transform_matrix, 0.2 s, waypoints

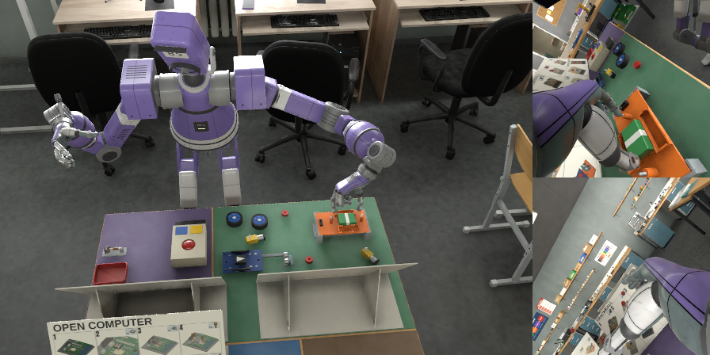R 348 -336 353, 50 87 3, 87 -50 -2, 96, tips 15 -12 123, 21 106 124, 4 106 125, -13 107 122. L 434 485 93, 34 1 -94, 0 100 1, 45, tips 15 -4 124, 15 -86 125, 6 -44 74, -10 -40 66. Base. Camera 1548 144 1363, -71 5 -70, 7 100 -1
right matrix: 0.007 0.868 0.496 0.348 -0.036 -0.495 0.868 -0.336 0.999 -0.024 0.028 0.353; gripper: 0.096; thumb: 0.015 -0.012 0.123; index: 0.021 0.106 0.124; middle: 0.004 0.106 0.125; ring: -0.013 0.107 0.122
left matrix: -0.941 -0.004 0.338 0.434 -0.001 1.000 0.009 0.485 -0.338 0.009 -0.941 0.093; gripper: 0.045; thumb: 0.015 -0.004 0.124; index: 0.015 -0.086 0.125; middle: 0.006 -0.044 0.074; ring: -0.010 -0.040 0.066
base: 0.000 0.000 0.000

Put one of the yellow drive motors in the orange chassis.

right matrix: 0.007 0.868 0.496 0.348 -0.037 -0.496 0.868 -0.336 0.999 -0.024 0.028 0.353
left matrix: -0.938 -0.019 0.347 0.432 -0.016 1.000 0.011 0.456 -0.347 0.005 -0.938 0.117; gripper: 0.041; thumb: 0.015 -0.008 0.124; index: 0.015 -0.085 0.126; ring: -0.010 -0.041 0.065
